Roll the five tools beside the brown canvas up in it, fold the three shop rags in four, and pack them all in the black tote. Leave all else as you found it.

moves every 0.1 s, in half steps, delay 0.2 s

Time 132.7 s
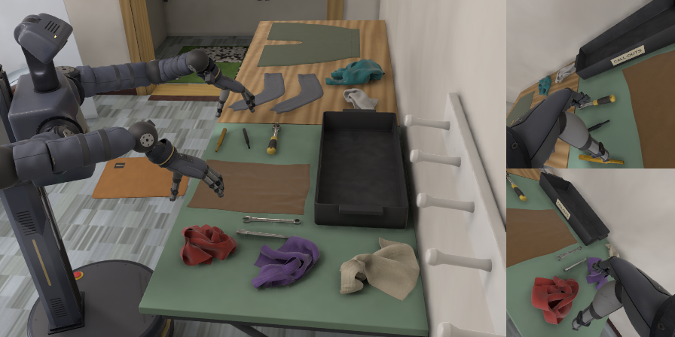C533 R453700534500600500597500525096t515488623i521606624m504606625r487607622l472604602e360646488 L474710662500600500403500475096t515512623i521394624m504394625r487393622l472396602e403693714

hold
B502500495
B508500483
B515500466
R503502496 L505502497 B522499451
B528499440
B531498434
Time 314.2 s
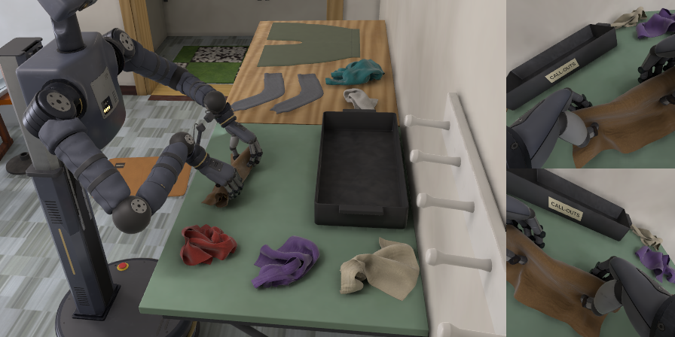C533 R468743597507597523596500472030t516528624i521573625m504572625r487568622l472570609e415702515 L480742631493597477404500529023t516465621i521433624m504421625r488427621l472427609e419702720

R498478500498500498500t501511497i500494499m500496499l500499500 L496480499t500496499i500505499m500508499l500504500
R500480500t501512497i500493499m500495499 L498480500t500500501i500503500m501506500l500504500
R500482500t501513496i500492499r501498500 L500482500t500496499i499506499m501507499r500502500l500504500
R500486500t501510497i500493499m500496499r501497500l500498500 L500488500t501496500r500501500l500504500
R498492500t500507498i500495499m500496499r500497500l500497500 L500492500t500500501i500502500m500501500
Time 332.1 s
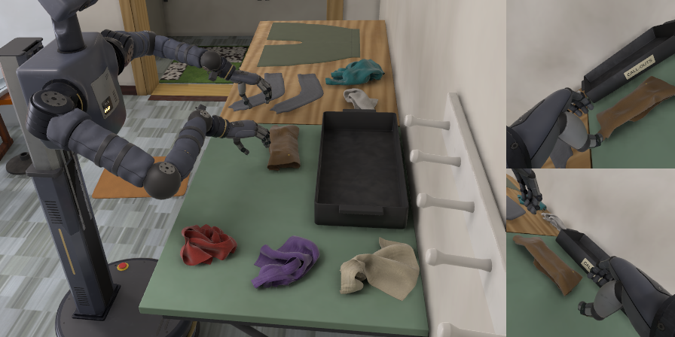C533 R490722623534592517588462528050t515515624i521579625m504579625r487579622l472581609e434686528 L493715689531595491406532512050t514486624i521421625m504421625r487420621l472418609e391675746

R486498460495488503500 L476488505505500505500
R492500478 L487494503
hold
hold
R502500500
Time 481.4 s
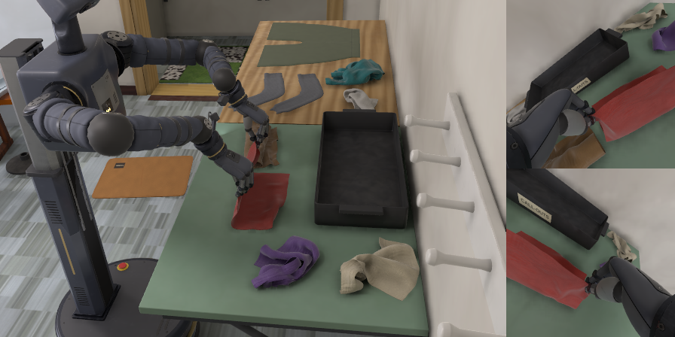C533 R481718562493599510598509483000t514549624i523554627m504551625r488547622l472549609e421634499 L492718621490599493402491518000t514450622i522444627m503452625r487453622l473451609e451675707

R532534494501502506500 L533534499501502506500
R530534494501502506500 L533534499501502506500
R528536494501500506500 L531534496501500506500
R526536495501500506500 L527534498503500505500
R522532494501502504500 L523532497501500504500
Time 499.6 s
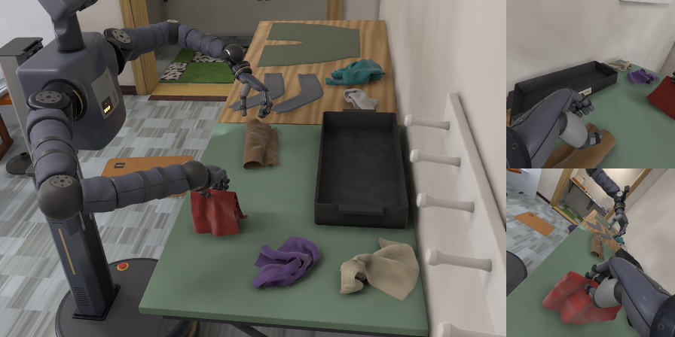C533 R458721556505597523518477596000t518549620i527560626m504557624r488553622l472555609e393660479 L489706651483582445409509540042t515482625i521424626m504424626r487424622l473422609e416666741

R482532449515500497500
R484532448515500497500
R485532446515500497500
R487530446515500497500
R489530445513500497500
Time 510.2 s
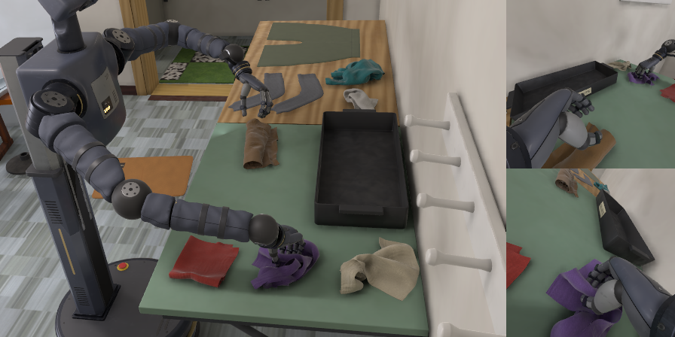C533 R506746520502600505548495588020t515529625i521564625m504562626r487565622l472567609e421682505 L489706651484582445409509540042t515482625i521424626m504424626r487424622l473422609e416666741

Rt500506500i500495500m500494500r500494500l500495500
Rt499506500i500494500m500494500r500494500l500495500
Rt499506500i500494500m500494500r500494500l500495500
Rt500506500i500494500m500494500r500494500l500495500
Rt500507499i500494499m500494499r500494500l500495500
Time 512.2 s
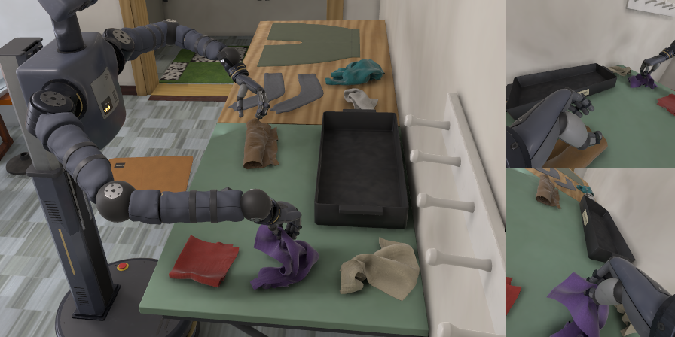C533 R506723523502599511562490578000t515543625i522553626m502549626r487547621l473549609e414675495 L486705647484575436406508533042t515482625i521424626m504424626r487424622l473422609e414665742

R497422526510520502500e486474481 L486498489489492504500
R495426532512520502500e487476483 L488498489489490504500
R494426538512520502500 L488498491489490504500
R492428545512520502500 L486498491489490504500
R491428551512520502500 L486496491489490504500
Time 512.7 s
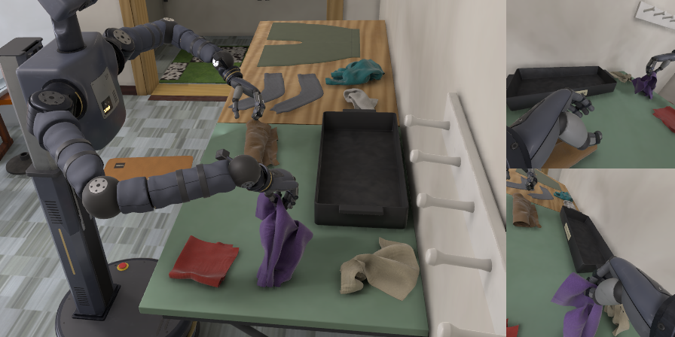C533 R506705530503598519574485565000t515543625i522553626m502549626r487547621l473549609e411669491 L484704645487568428403507524042t515482625i521424626m504424626r487424622l473422609e412665743

R490430555514522503500 L486496491489490504500
R488434557514522503500 L486496489489490504500
R486436558512520502500 L486496489489490504500
R484438558512520502500e501472496 L486496489489490504500
R482440557512520502500 L484498488487490503500
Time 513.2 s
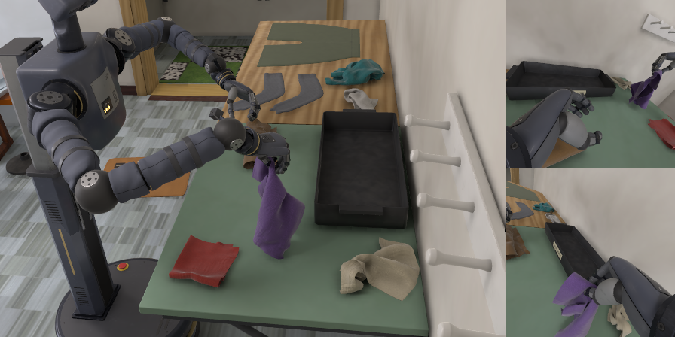C533 R503686545506595529586480548000t515543625i522553626m502549626r487547621l473549609e409664488 L480703642492560420401505514042t515482625i521424626m504424626r487424622l473422609e409664744

R476446554514520503500 L484498488487488503500
R470450553514520501500 L484498486485488503500
R465450552515520499500 L484498486485488503500
R458452553516518499500 L484498486485488503500
R452456555516518501500 L484498486485488503500
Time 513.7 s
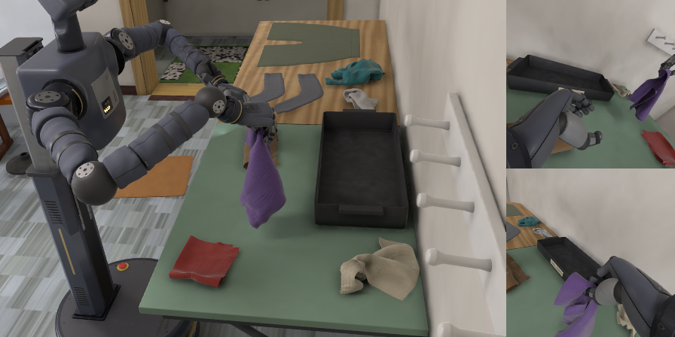C533 R496669562512591539594477526000t515543624i522553626m502549626r487547621l473549609e409657487 L476702638499548413400503502042t515482625i521424626m504424626r487424622l473422609e406668745

R449458557514518501500 L486500487485488501500
R450464553514518501500 L486500487487490501500
R451468547512516501500 L488500487489490502500
R459476538510512500500 L490500490489492502500e484532490
R469484528508508500500 L493500492492494500500
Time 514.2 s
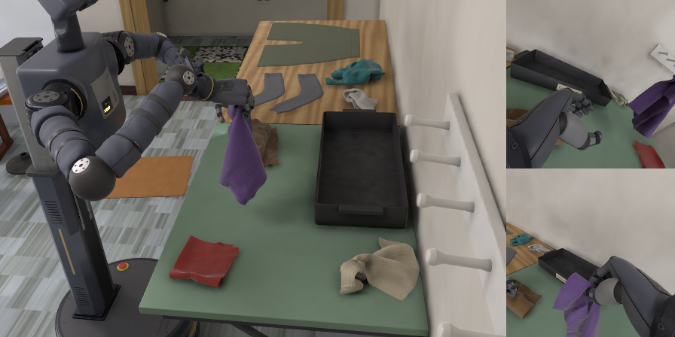C533 R483658576519585548596474508000t515543624i522553626m502549626r487547621l473549609e409654487 L472701634508537408400501492042t515482625i521424626m504424626r487424622l473422609e400680743

R483492515 L497500495
R495496505502502500500
hold
R500500498
hold
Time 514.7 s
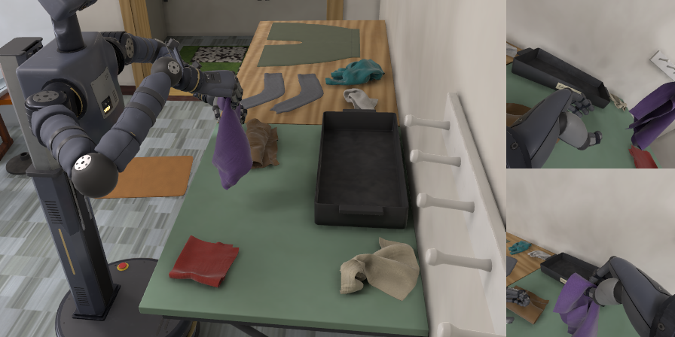C533 R479656580521583551596474502000t515543624i522553626m502549626r487547621l473549609e410653488 L472701633510534407401500489042t515482625i521424626m504424626r487424622l473422609e398683742

hold
hold
hold
hold
hold
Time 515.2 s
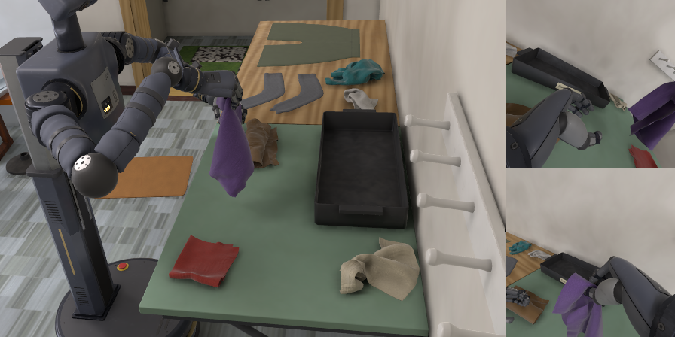C533 R479656580521583551596474503000t515543624i522553626m502549626r487547621l473549609e410653487 L472701633510534407401500489042t515482625i521424626m504424626r487424622l473422609e398683742

hold
hold
hold
hold
hold
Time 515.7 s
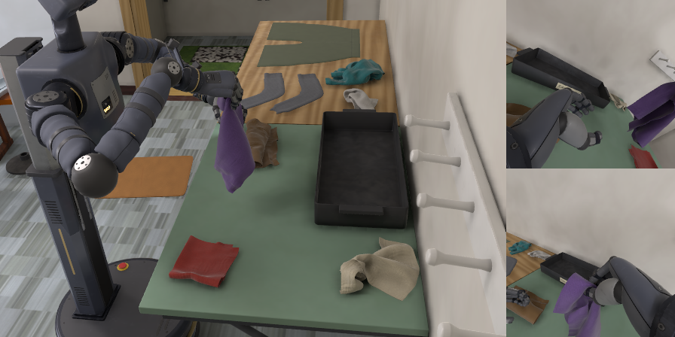C533 R479656580521583551596474503000t515543624i522553626m502549626r487547621l473549609e410653487 L472701633510534407401500489042t515482625i521424626m504424626r487424622l473422609e398683742

hold
hold
hold
hold
hold
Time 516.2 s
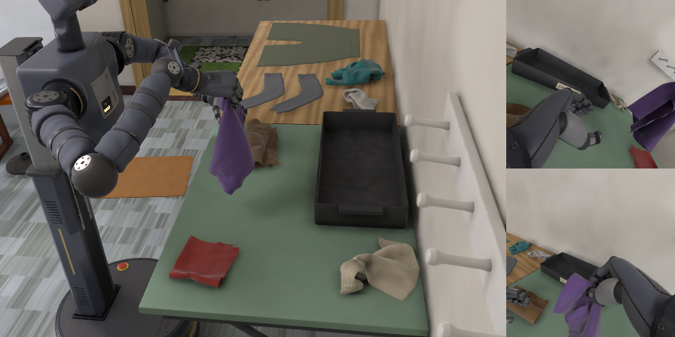C533 R479656580521583551596474503000t515543624i522553626m502549626r487547621l473549609e410653487 L472701633510534407401500489042t515482625i521424626m504424626r487424622l473422609e398683742

hold
hold
hold
hold
hold
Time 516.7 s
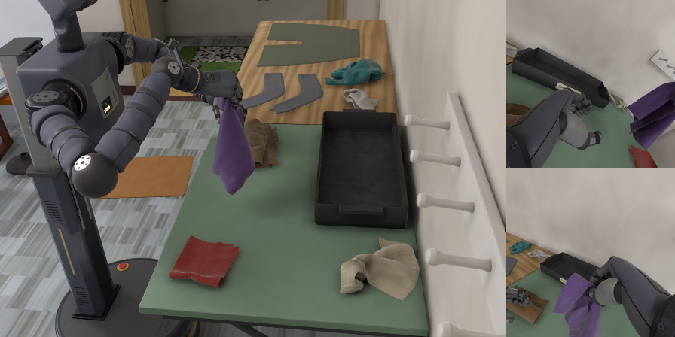C533 R479656580521583551596474503000t515543624i522553626m502549626r487547621l473549609e410653487 L472701633510534407401500489042t515482625i521424626m504424626r487424622l473422609e398683742

hold
hold
hold
hold
hold
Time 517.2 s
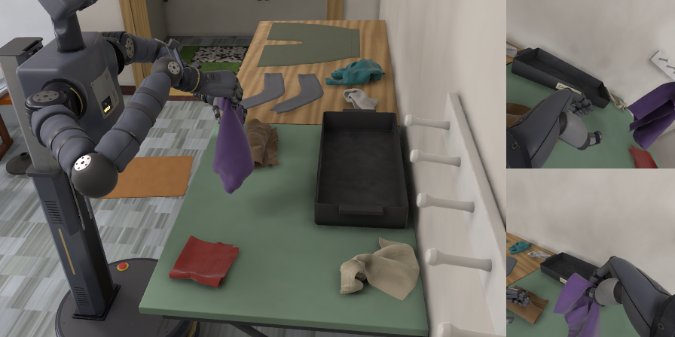C533 R479656580521583551596474503000t515543624i522553626m502549626r487547621l473549609e410653487 L472701633510534407401500489042t515482625i521424626m504424626r487424622l473422609e398683742

hold
hold
hold
hold
hold
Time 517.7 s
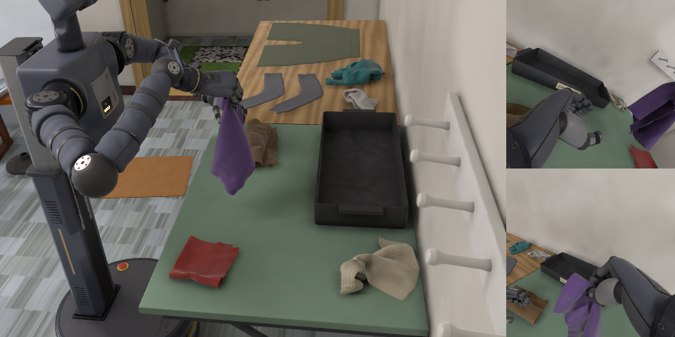C533 R479656580521583551596474503000t515543624i522553626m502549626r487547621l473549609e410653487 L472701633510534407401500489042t515482625i521424626m504424626r487424622l473422609e398683742

hold
hold
hold
hold
hold
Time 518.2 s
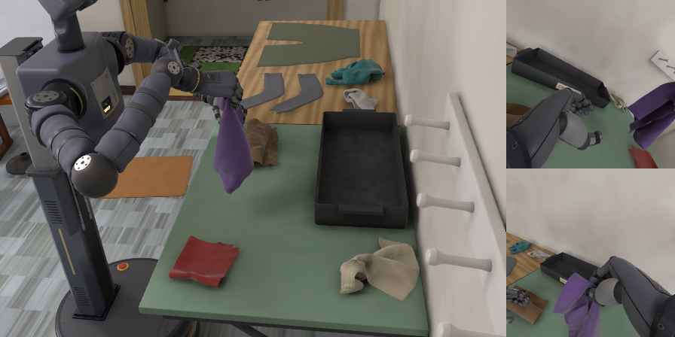C533 R479656580521583551596474503000t515543624i522553626m502549626r487547621l473549609e410653487 L472701633510534407401500489042t515482625i521424626m504424626r487424622l473422609e398683742

hold
hold
hold
hold
hold
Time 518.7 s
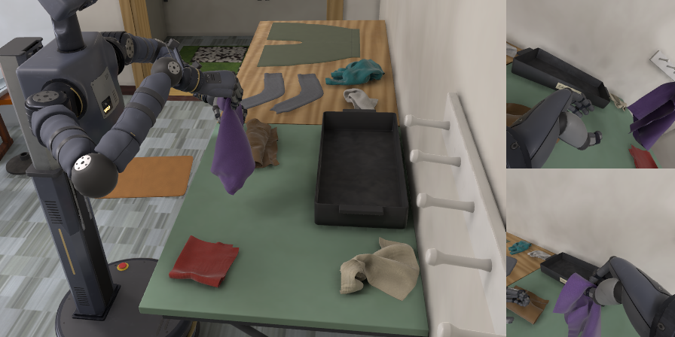C533 R479656580521583551596474503000t515543624i522553626m502549626r487547621l473549609e410653487 L472701633510534407401500489042t515482625i521424626m504424626r487424622l473422609e398683742

hold
L511494496500510502500
L522490492500518502500i500501500m500501500r500501500
L526490493500518500500
L520492494500514500500
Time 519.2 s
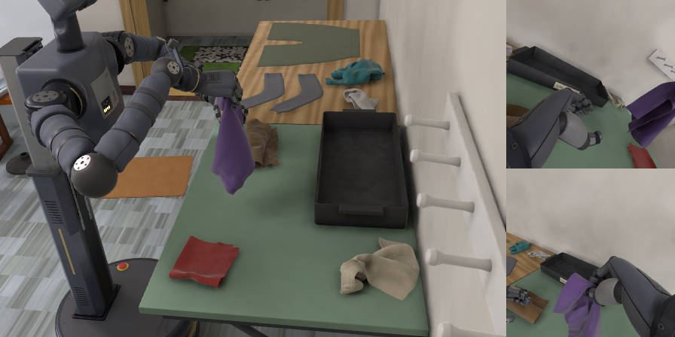C533 R478656580521583551596474503000t515543624i522553626m502549626r487547621l473549609e410653487 L473701632506534406400500494042t515482625i521424626m504424626r487424622l473422609e400682742

L513492495500512500500
L511492494500512500500
L512492492500512500500
L516494493500512500500l500501500
L514494491498512500500
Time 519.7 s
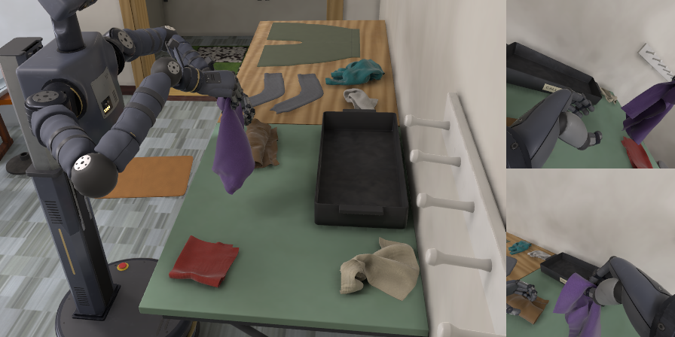C533 R478656580521583551596474503000t515543624i522553626m502549626r487547621l473549609e410653487 L477698630493534406400500507042t515482625i521425626m504425626r487425622l473422609e410672742

R500500500 L510494492498510500500
L509494494500508500500
L509494494500508500500
L509494494500510500500
L511496494502510500500
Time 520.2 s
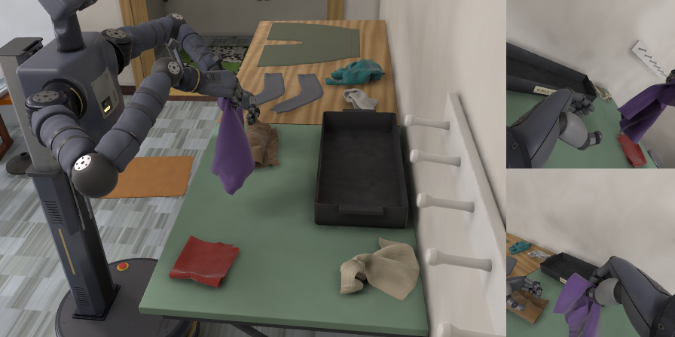C533 R479656580521583551596474503000t515543624i522553626m502549626r487547621l473549609e410653487 L480697628484532407401500516042t515482625i521425626m504425626r487425622l473423609e420660740

L510496492502510500500
L510496490500512500500t500499500m500501500
L520490482500520500500
L531486472500530502500i500501500r500501500
L533484462504534509500e573436427
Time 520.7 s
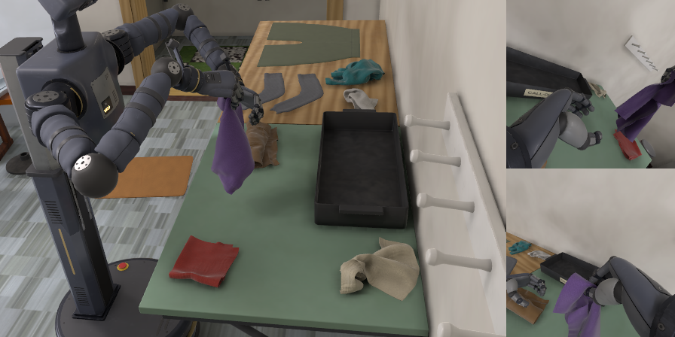C533 R478656580521583551596474503000t515543624i522553626m502549626r487547621l473549609e410653487 L483695626472532410404500530041t515481625i521425626m504426626r487425622l473423609e431647734

Re498492500 L530484455511532517500l500501500e568450422
L525484448512530519500e563452413
L522486445510530519500t500499500m500501500e561460405
L518488444510528519500
L515490446509524516500
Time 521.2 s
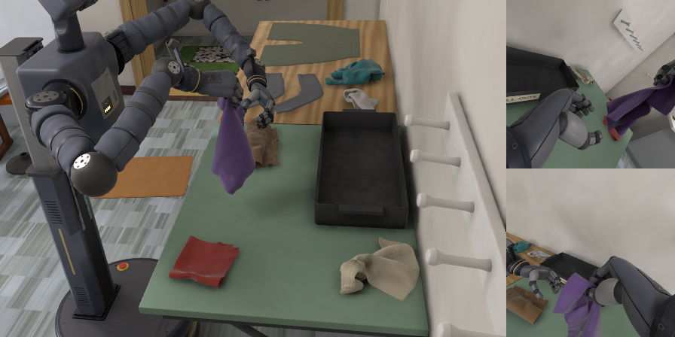C533 R479656580521583551596474503000t515543624i522553626m502549626r487547621l473549609e410652487 L489691615445533423417486554040t515481625i521426626m504426626r487425622l473424609e446635717

L512492453507518514500
L507496467504514509500
L504496482503508505500
hold
hold
